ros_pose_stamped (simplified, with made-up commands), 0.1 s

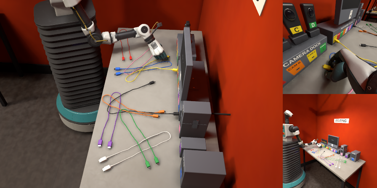R 540 -380 15, 56 0 -83, 0 -100 0, 16, tips 15 25 124, 15 69 126, 6 43 74, -10 40 66, -21 39 60. Base. Camera 16 -1612 1089, 19 65 -73, 96 -28 0
pose: {position: {x: 0.5399, y: -0.3801, z: 0.0149}, orientation: {x: -0.957, y: 0.000, z: -0.292, w: 0.001}}
gripper: {position: 0.0162}
thumb: {thumb_x: 0.0150, thumb_y: 0.0248, thumb_z: 0.1245}
index: {index_x: 0.0149, index_y: 0.0690, index_z: 0.1257}
middle: {middle_x: 0.0064, middle_y: 0.0431, middle_z: 0.0736}
ring: {ring_x: -0.0101, ring_y: 0.0402, ring_z: 0.0662}
little: {little_x: -0.0215, little_y: 0.0389, little_z: 0.0599}
base: {forward: 0.0000, left: 0.0000, turn_left: 0.000}

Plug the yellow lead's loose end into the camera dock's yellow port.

pose: {position: {x: 0.5406, y: -0.3799, z: 0.0132}, orientation: {x: -0.957, y: 0.000, z: -0.291, w: 0.001}}
gripper: {position: 0.0089}
thumb: {thumb_x: 0.0150, thumb_y: 0.0298, thumb_z: 0.1245}
index: {index_x: 0.0149, index_y: 0.0630, index_z: 0.1257}
middle: {middle_x: 0.0063, middle_y: 0.0435, middle_z: 0.0737}
ring: {ring_x: -0.0101, ring_y: 0.0402, ring_z: 0.0664}
little: {little_x: -0.0210, little_y: 0.0389, little_z: 0.0599}
base: {forward: 0.0001, left: 0.0000, turn_left: 0.000}
